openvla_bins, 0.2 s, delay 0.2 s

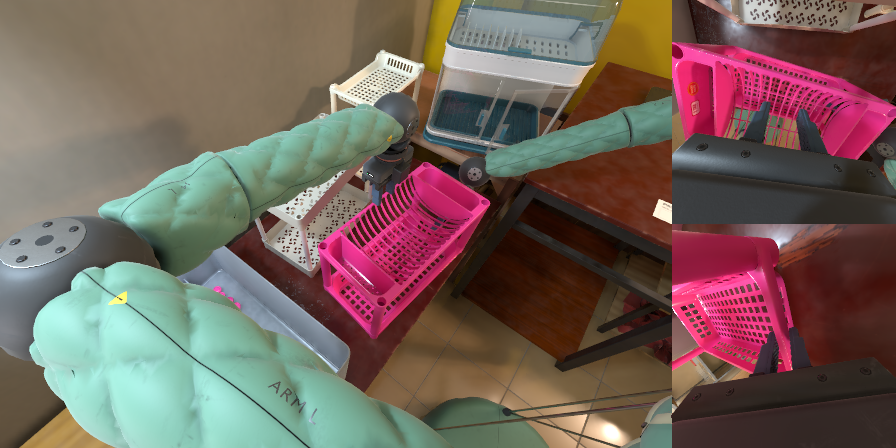R 328 11 1012, -39 79 47, 63 -14 76, 16. L 112 -70 729, 3 58 81, 71 -59 39, 38. Base. Camera 904, -3 -58 -82

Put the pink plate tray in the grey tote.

128 128 128 128 128 128 0 164 119 137 129 129 131 87 128 128 128
